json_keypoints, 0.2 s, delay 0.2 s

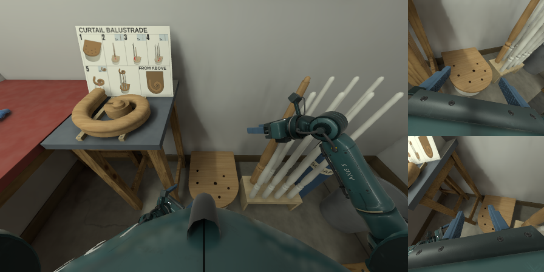R 496 -194 679, 61 51 -61, 50 -84 -21, 54. L 386 93 359, 72 -50 -48, -57 -82 -1, 110. Base. Head 0 46. Camera 110 0 1037, 70 0 -72, 0 -100 0
{"right": {"points": [423.4, -255.6, 752.2, 477.5, -162.9, 686.9, 515.0, -225.4, 671.7]}, "left": {"points": [299.1, 152.7, 416.4, 348.8, 39.5, 358.7, 423.2, 146.1, 360.1]}, "base": [0.0, 0.0, 0.000], "head": [0.000, 0.798]}

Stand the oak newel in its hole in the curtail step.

{"right": {"points": [438.6, -249.5, 849.9, 505.2, -179.9, 769.2, 522.9, -251.2, 756.7]}, "left": {"points": [299.5, 152.5, 416.8, 349.2, 39.3, 359.0, 423.7, 145.8, 360.5]}, "base": [-0.1, -0.1, 0.000]}
